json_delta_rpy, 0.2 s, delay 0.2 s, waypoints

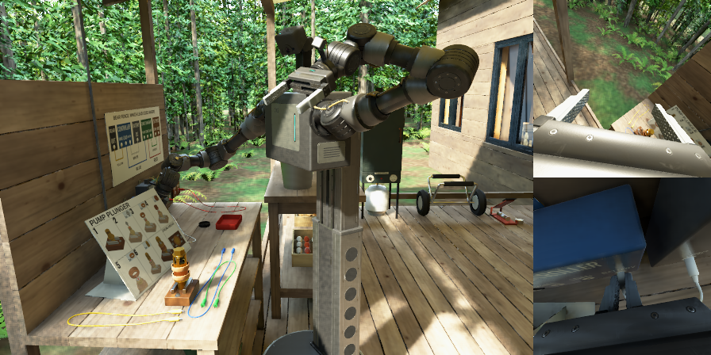R 589 -457 928, 46 -27 -84, -50 -86 0, 12. L 384 475 1438, 86 11 -49, 21 -97 15, 110. Base. Camera 818 1272 1471, -42 -88 -23, -90 44 -3

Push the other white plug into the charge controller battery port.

{"right": {"position": {"x": -0.5, "y": 0.5, "z": -8.0}, "rotation": {"roll": 0.3, "pitch": 0.4, "yaw": 0.0}, "grip": 0.00}, "left": {"position": {"x": 6.5, "y": -3.3, "z": -0.5}, "rotation": {"roll": 0.1, "pitch": 0.3, "yaw": 0.0}}, "base": {"forward": 0.3, "left": 0.0, "turn_left": 0.0}}
